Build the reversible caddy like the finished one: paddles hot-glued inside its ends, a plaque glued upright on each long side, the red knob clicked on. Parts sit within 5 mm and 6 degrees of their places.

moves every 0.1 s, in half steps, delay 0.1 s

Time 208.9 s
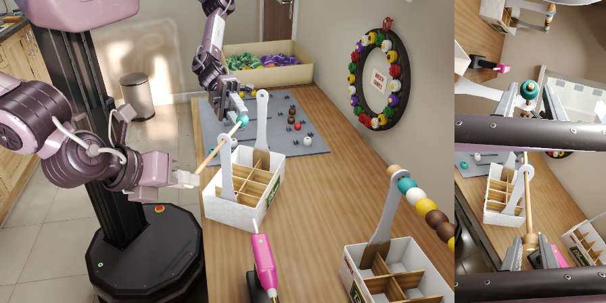C535 R479600364559563550581455462024e374521361 L505599418535513407516402492038e490560551

L484496526
L479500546502498498500
L479510570506496494504
L487528594512494490500
L501542606520490484500
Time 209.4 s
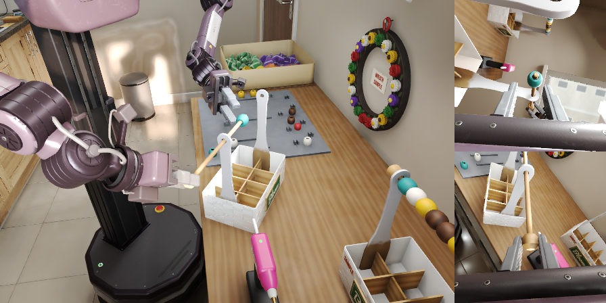C535 R479600364559563550581455462024e374521361 L501603436539518410510402485038e487556562

L517556608528486476500e493476544
L531568604538484471500
L547576595546482469500
L559582587556482469500
L571584579564484471500
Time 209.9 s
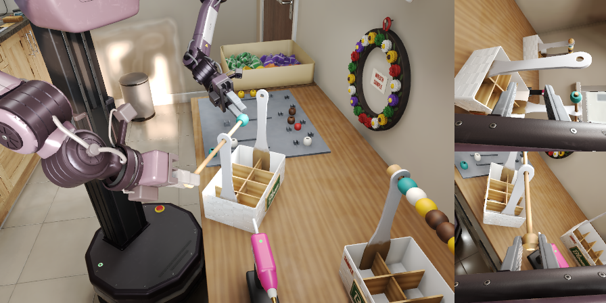C535 R479600364559564550581455462024e374521361 L511622461558536427491414450042e485552571

L581582571570490473500
L589578565574494477500
L595572559574498483500e526496470
L599566555570500487500e530496464
L599560551562502491500
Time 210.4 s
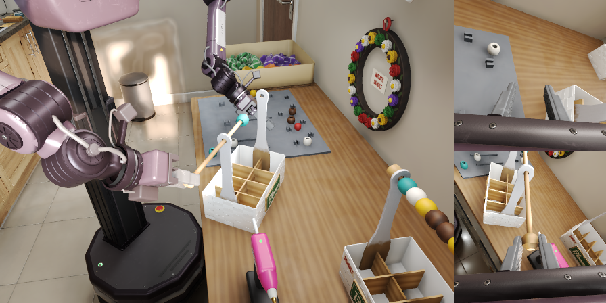C535 R479600364559564550581455462024e374521361 L540645479571562468480474406042e490552564

L595556545552504497500
L578542535538502499500
L554530525524500500500
L528516514512500500500
L508504506
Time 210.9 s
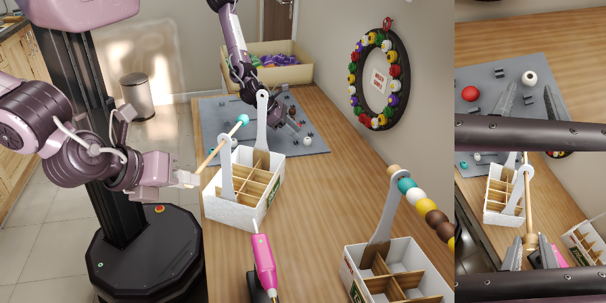C535 R479600364559564550581455462024e374521361 L556654486572568484478500402042e493554556

hold
hold
hold
L504506498
L510512496
L516516494
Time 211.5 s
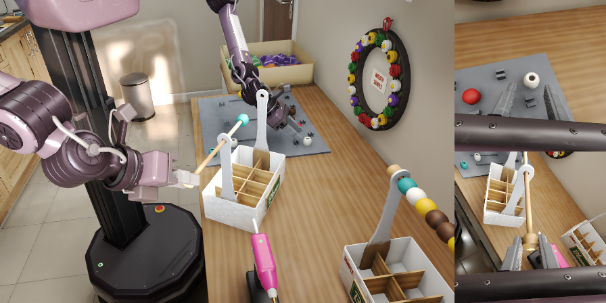C535 R479600364559564550581455462024e374521361 L557656486572568484478500402042e493555554

L522518496
L522518496
L518516498
L512512498
L508506500
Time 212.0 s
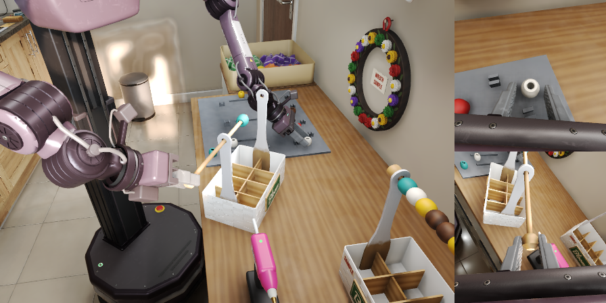C535 R479600364559564550581455462024e374521361 L563661484572568484478500402042e493558548

hold
hold
L498498500500500502481
hold
hold
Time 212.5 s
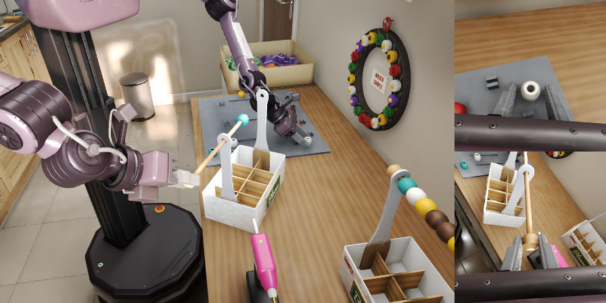C535 R479600364559564550581455462024e374521361 L563661484571569484479500402041e493559548

hold
hold
hold
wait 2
L498490502498500498500
L494478498494500500500
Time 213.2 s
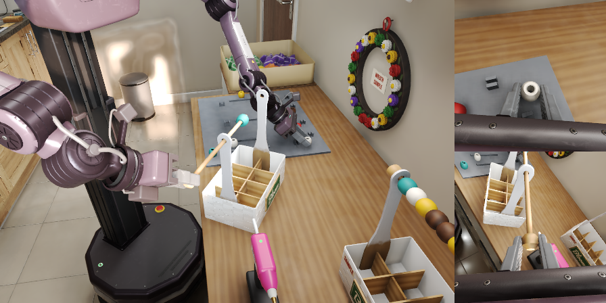C535 R479600364559564550581455462024e374521361 L563660484571568484478500402027e493558548

L480456488478500502500
L460436477460502505500
L432422465442502511500
L409414457428504515500
L393416457426506521500
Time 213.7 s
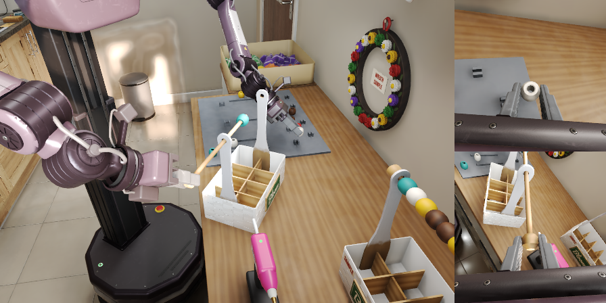C535 R479600364559563550581455462024e374521361 L549643476566561455479458412027e491551565

L387420460428506525500
L385422458432504527500
L385422456436506527500
L391420447442506527500
L399420437446506529500e492510500
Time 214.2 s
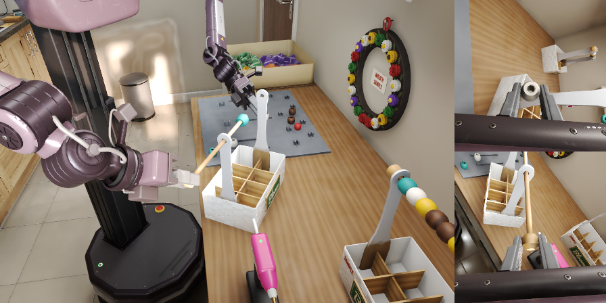C535 R479600364559564550581455462024e374521361 L518621464550537421494411454027e484547576

L417420421452508527500
L435422407458510523500
L457430401466510520500
L477440402474508516500
L489456422484506512500
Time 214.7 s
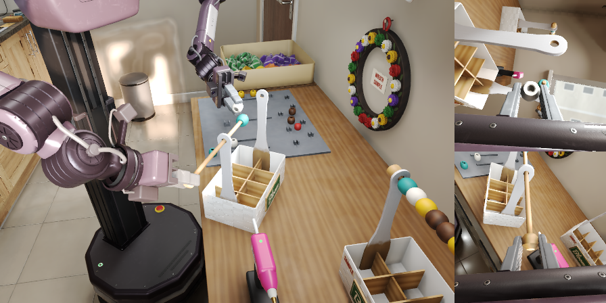C535 R479600364559564550581455462024e374521361 L503601438537515408512401489027e484555568

L495472450490504508500
L500486480
L500494498
L498498504
hold
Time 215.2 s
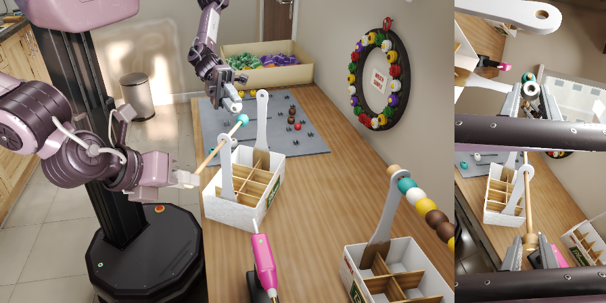C535 R479600364559563550581455462024e374521361 L502597431535512407516402493027e485558564

hold
hold
L506502498
L514504496
L524504492
L530506488
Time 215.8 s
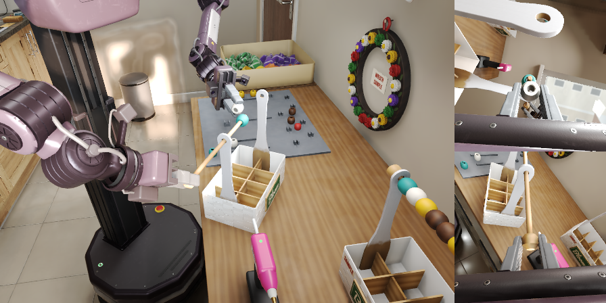C535 R479600364559563550581455462024e374521361 L504598430535513407516402493027e486558563

L524506486e512502480
L516504488
L506500490
L496498488
L492500486
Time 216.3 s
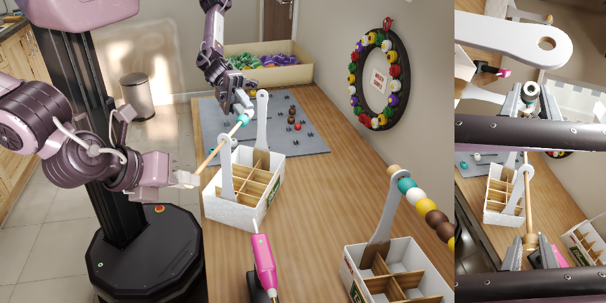C535 R479600364559564550581455462024e374521361 L509599426535513407516402493027e487559559

L490500482
L488498478
L486498476
L488498482
L492498488
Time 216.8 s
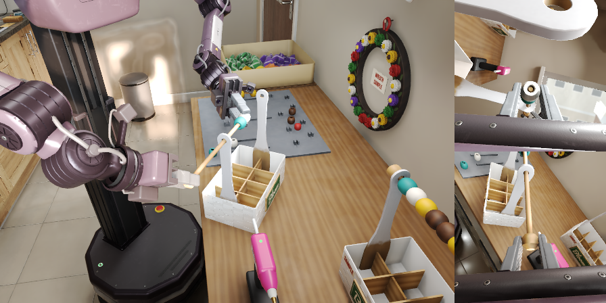C535 R479600364559564550581455462024e374521361 L506599419535512407516402493027e486563554

hold
L498498502498500500500
hold
hold
hold
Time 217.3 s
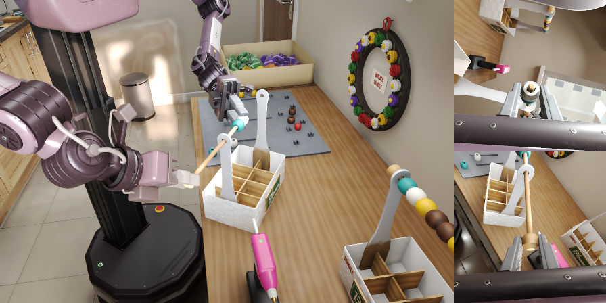C535 R479600364559563550581455462024e374521361 L506599418535512407516401493027e486563553

hold
hold
L500498504
hold
hold
hold
L498498504500500500510
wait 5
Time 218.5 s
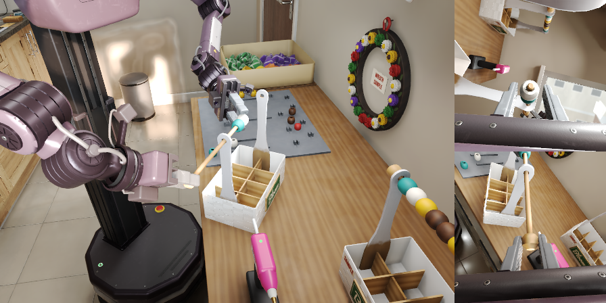C535 R479600364559564550581455462024e374521361 L506599418535512407516402493037e486563553

L496498506
L492496510
L484498524502500502500
L479504544504498504500
L483514566508494510505
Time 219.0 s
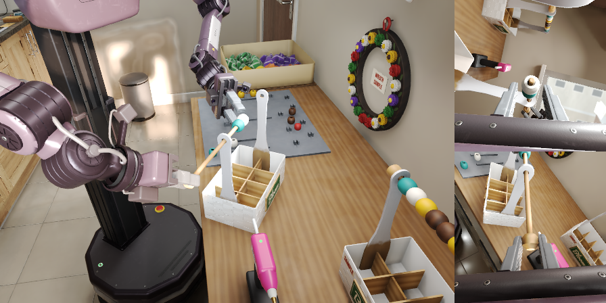C535 R479600364559563550581455462024e374521361 L503600423536514408517402491037e485562558

L489528590514488518500
L497538608518482528500e495458564
L506546618522476536500e499448564
L510550620525472544500
L512552622525470552500
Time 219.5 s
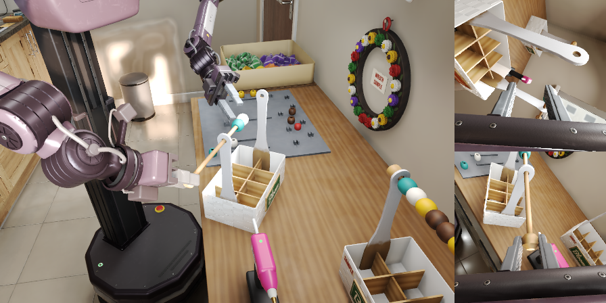C535 R479600364559564550581455462024e374521361 L502611453543543421548415480042e484549576

L512552622527468558500
L512554622529468564500
L514554620531468566500
L516554622533470566500
L518552622537474563500
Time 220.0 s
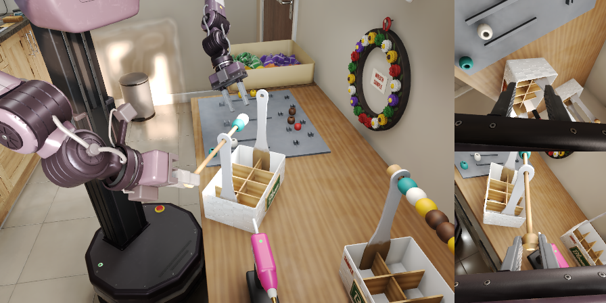C535 R479600364559564550581455462024e374521361 L506626486525583450592463484042e485528587

L518552624539480559500
L520550624543486553500
L522550622547492545500
L524550620550498531500e531542454
L526550622556506517500
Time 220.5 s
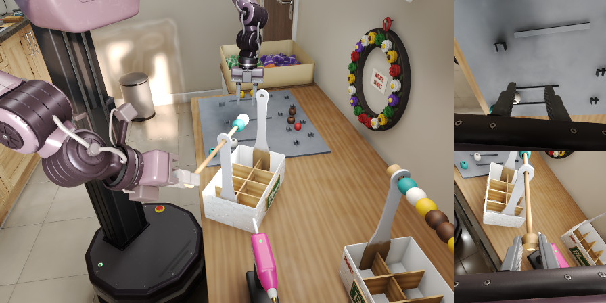C535 R479600365559564550581455462024e374521361 L513642524487599497599513492042e490531581

L528546622560510503500
L528544624564512493500
L530538624564512483500
L528532626562508477500
L520524626558504477500
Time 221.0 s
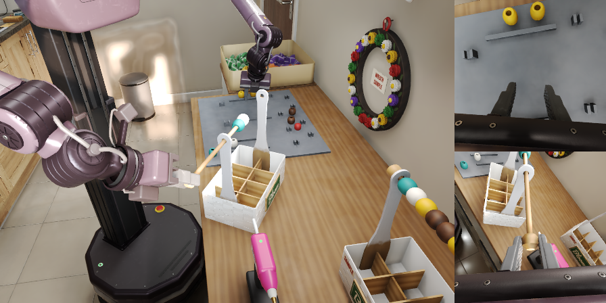C535 R479600364559564550581455462024e374521361 L521652555497588548599508491042e494542570

L510516620550500481500
L503508598538496487500
L499504568524494494500
L499500538512496498500
hold
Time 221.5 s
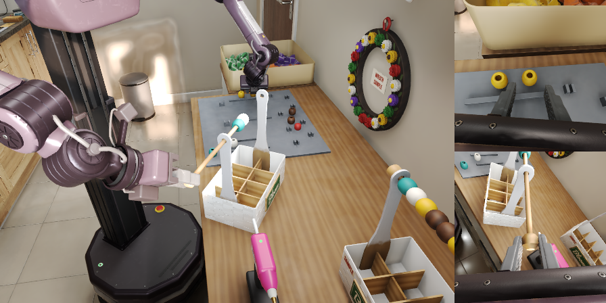C535 R479600365559564550581455462024e374521361 L522654579503569572600500496042e493547566

L498500502502500500500
L498500500
hold
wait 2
R496498500 L498500498
hold
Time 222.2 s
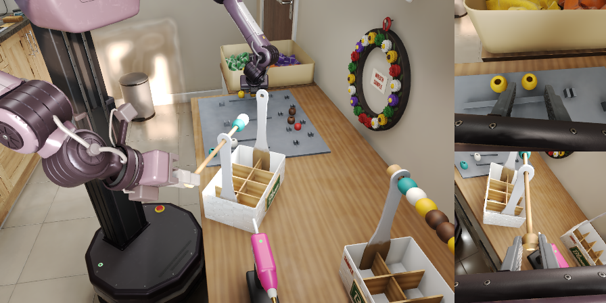C535 R479600364559564550581455462024e374521361 L522654579503568573600500496042e493548565

hold
hold
L498504504
L498510510
L496516518
L496520524
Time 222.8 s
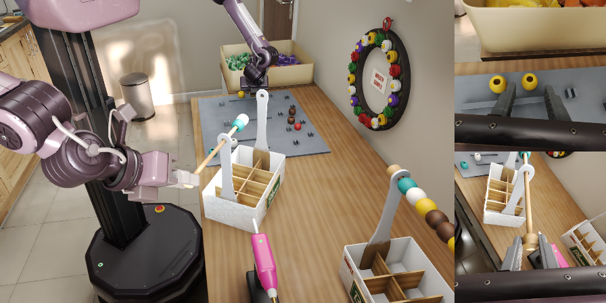C535 R479600364559564550581455462024e374521361 L522657581503568573600500496042e493549565

L498520524
L498516520
L498512514
L500506510
L498502506
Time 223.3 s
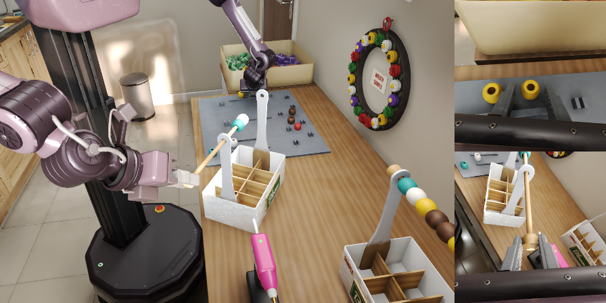C535 R479600364559564550581455462024e374521361 L522661585503568573600500496042e492550565

L498500502
hold
L498498500500500500481
hold
hold
hold
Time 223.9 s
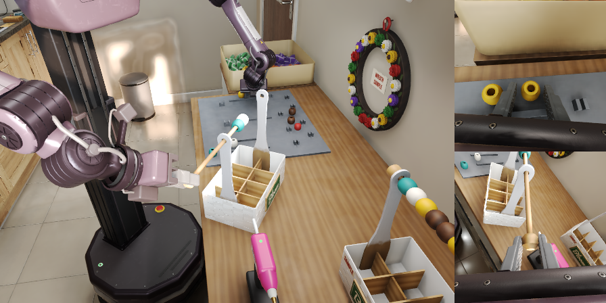C535 R479600364559564550581455462024e374521361 L522661585503568573600500496028e492550565

hold
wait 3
L500490500
L502480494496502500500
L508466476490504498500
L515456450482508498500
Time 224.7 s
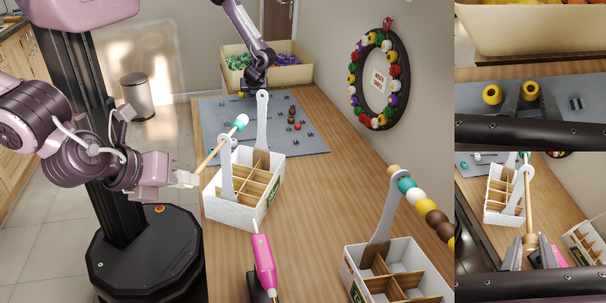C535 R479600364559564550581455462024e374521361 L523657583505571571600500494027e492546568

L521450418472510498500e510448530
L519448394462510499500
R498500500 L510452378458510497500
L500456372456510495500
L490456368456510491500
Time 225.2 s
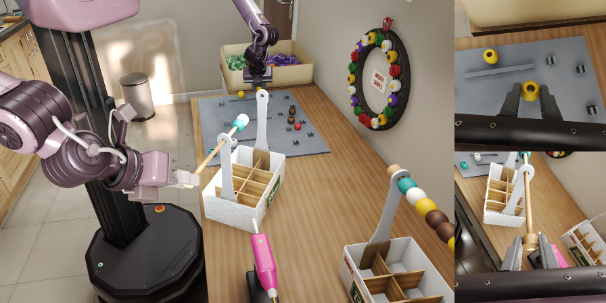C535 R479600364559564550581455462024e374521361 L527645557512589545599494486027e493533577

L480458368458510489500
L474460370458512485500
L470458372458516481500
L466456370460522477500
L464456372460526473500
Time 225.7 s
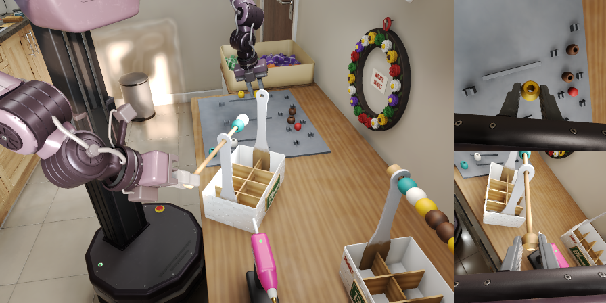C535 R479600364559564550581455462024e374521361 L521633520529596504594473479027e489527583

L464456378462528471500
L464456386464530470500
L465458394466530470500e498514496
L467456398468532468500
L469454396468534466500
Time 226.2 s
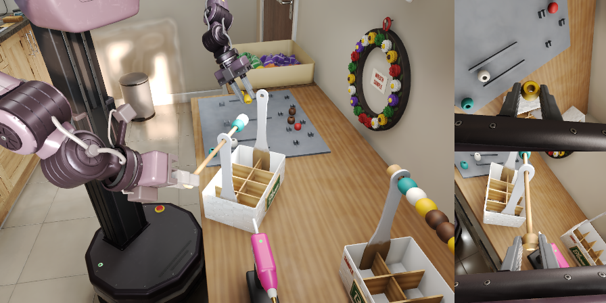C535 R479600364559564550581455462024e374521361 L511621487548579462575441470027e488529584

L464450386463538462500
L464444378461542461500
L468444374459542459500
L476448372459540461500
L486452378464534466500e517552434
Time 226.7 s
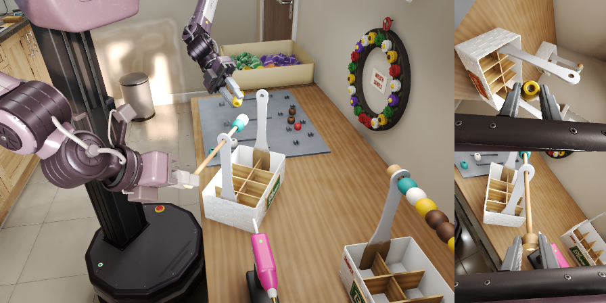C535 R479600364559563550581455462024e374521361 L502606454547540422537410476027e488547572

L497458392468528472500
L503474422478520480500
L503486454486510488500
L502494484494504496500
L500498500
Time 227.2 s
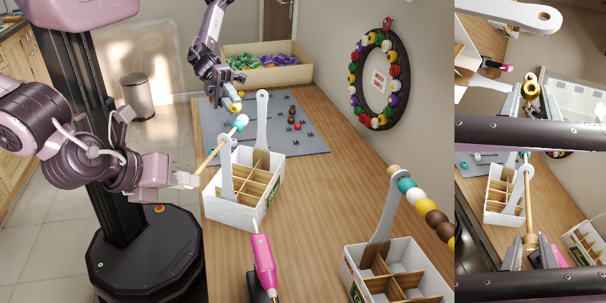C535 R479600364559563550581455462024e374521361 L502598431536513407516402493027e491554561

hold
hold
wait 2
R500498504 L500500504
hold
hold
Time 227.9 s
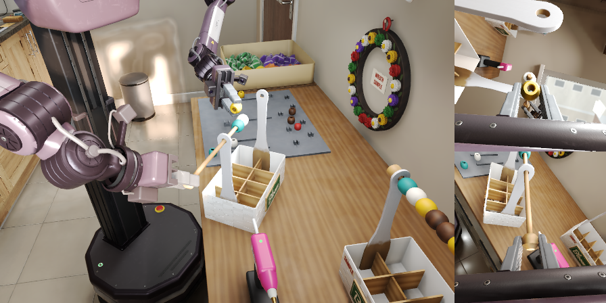C535 R479600364559563550581455462024e374521361 L502598431536513407516402492027e491554561

L506500500
R500498502 L514502496
L524506490498500500500
L528508486
L524506486
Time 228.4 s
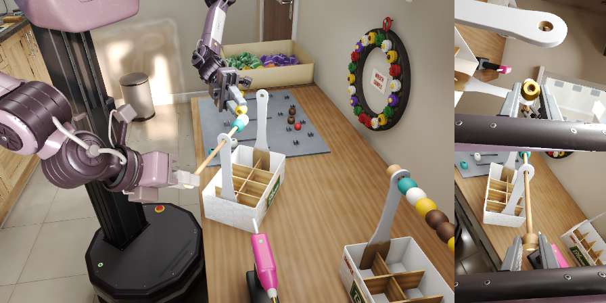C535 R479600364559563550581455462024e374521361 L507599428535512407516402493027e492555558

L516504488
L504500488
L498498490
L492498486
L488498482
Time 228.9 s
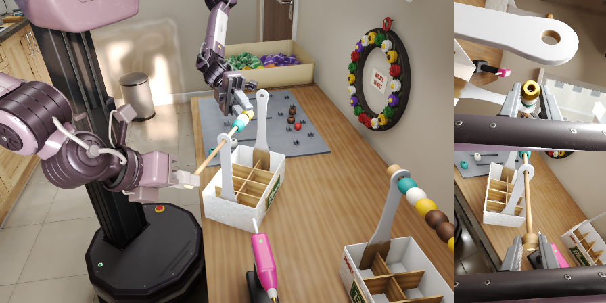C535 R479600364559563550581455462024e374521361 L508600424535512407516402493027e492556555

L488498478
L488498476
L490498482
L492498488
Le506500488
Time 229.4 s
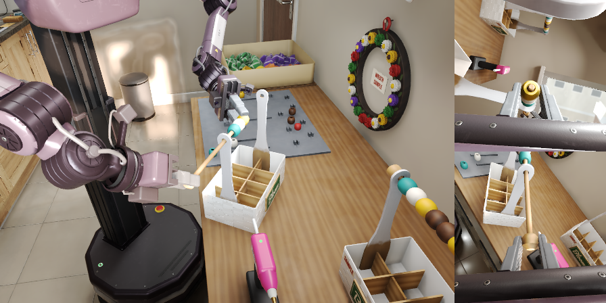C535 R479600364559563550581455462024e374521361 L505600418536512407516402493027e491559550

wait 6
L498498504
hold
hold
hold
L498498504500500500510
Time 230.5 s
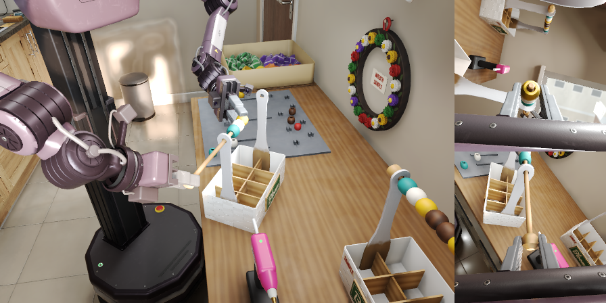C535 R479600364559563550581455462024e374521361 L505599418536512407516402493027e492559550

hold
hold
hold
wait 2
L496498504
L492498510
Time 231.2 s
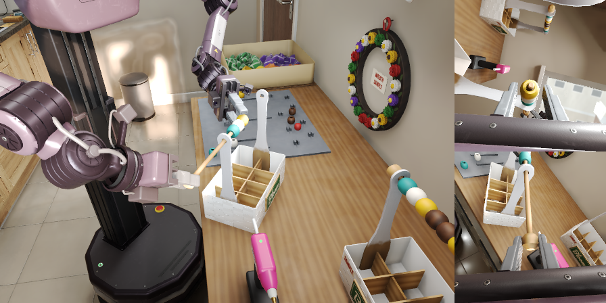C535 R479600364559563550581455462024e374521361 L505599418536512407516402493037e492559550

L486498524
L479500540500500498500
L481508560506498492504
L491522584514496486500
L503536600524496480500
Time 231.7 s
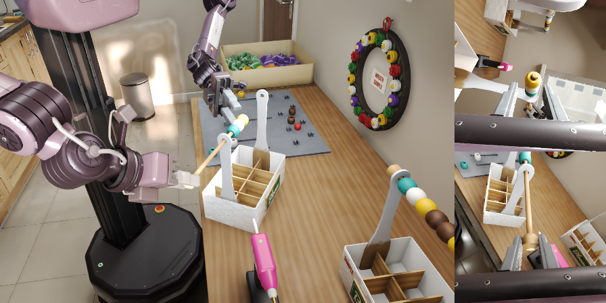C535 R479600364559563550581455462024e374521361 L501601429537514408512401489037e490556560

L517546606534494472500
L529552606538494467500e499462544
L537554605540496467500e501460538
L545554603542498467500
L547554603544498471500
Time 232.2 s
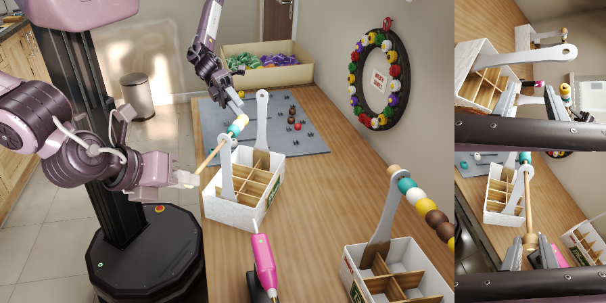C535 R479600364559564550581455462024e374521361 L509615458548532418486411457041e489545573

L547552603542500473500
L549552603542502475500
L551552601542504477500
L553550601540506479500
L553548599540508481500
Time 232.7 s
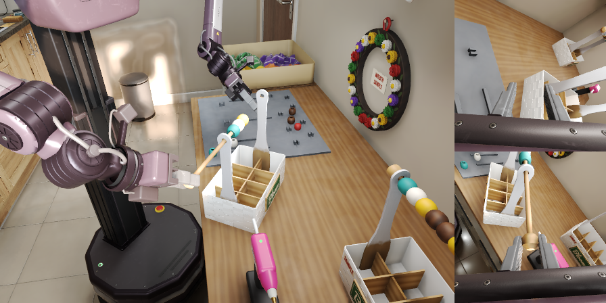C535 R479600364559564550581455462024e374521361 L523630486556550434466442427041e488536580

L553550597540508483500
L555552597538508483500e506490500
R498498502 L557552595538510485500
L557552587538510487500
L555554579536510490500
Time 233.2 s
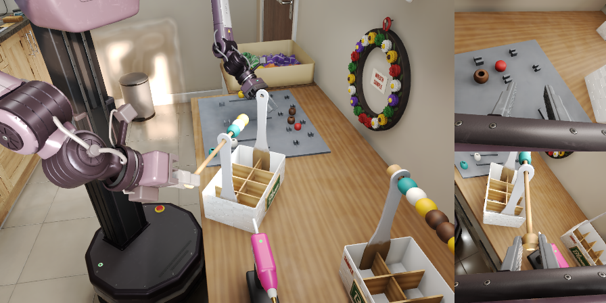C535 R479600364559564550581455462024e374521361 L539644513560562450452478415041e488534581

L547546561530508492500
L535532542522504494500
L518518522514502496500
L504506508
L498500502
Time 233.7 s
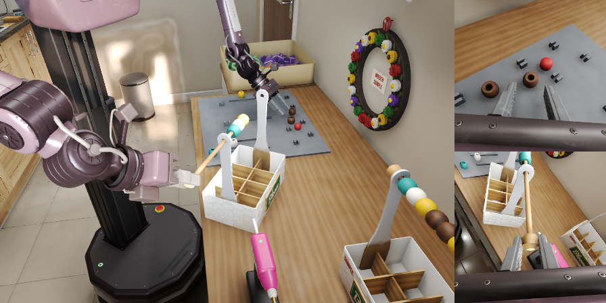C535 R479600364559564550581455462024e374521361 L549654526561568461446500416041e490537578

hold
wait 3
R498498500 L498498498
hold
L498498498
hold
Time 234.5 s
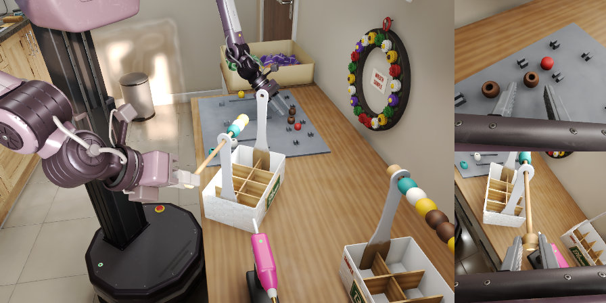C535 R479600364559564550581455462024e374521361 L549654525562568461446500416041e490537578

hold
L504504498
L510510492
L514516488
L518520486
L516520488
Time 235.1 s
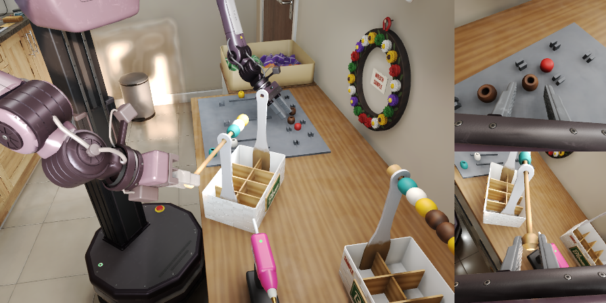C535 R479600364559564550581455462024e374521361 L552657523562568461446500416041e491541574

L514516490
L510510494
L506506496
hold
hold
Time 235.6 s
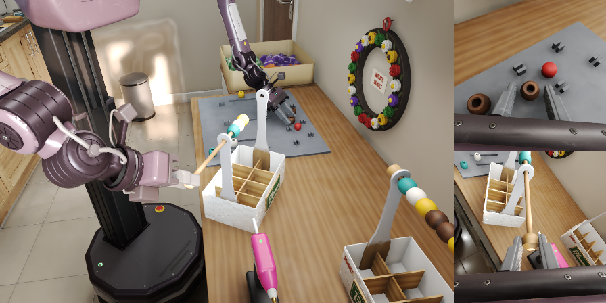C535 R479600364559564550581455462024e374521361 L555661521562568461446500416041e491544571

L498500500500500500481
hold
hold
hold
hold
hold
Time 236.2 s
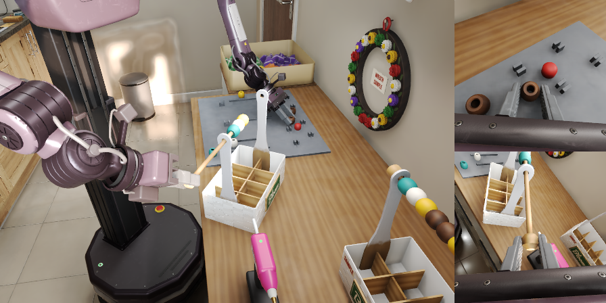C535 R479600364559564550581455462024e374521361 L555661521562568461446500416027e491545571

hold
hold
R498498504 L498488500
R500498508502500498500 L494476496498500500500
R502498510 L484456484490498502500
R502498512 L470438468480498504500
